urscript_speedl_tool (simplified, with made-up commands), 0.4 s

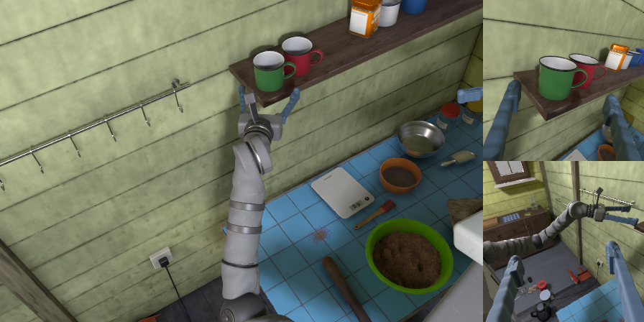R 398 627 607, -95 29 -9, -11 -3 99, 124. L 10 761 876, 17 13 98, 98 -1 -18, 124. Camera 2016, -6 76 65, 100 8 0

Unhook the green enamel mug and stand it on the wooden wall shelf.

right: speedl(in_tool([0.000, 0.000, 0.000, 0.00, 0.00, 0.00]), a=5)
right: rq_move(0)
left: speedl(in_tool([0.001, 0.000, -0.013, 0.00, 0.00, 0.00]), a=5)
left: rq_move(0)
